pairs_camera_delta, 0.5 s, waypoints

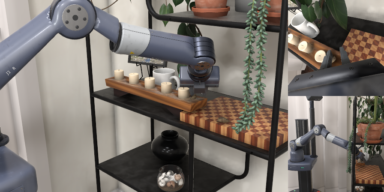R 168 -15 1176, 10 43 90, 99 0 -11, 26. Camera 438, -3 -95 -32

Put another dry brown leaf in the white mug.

position x=-4 y=+6 z=-17
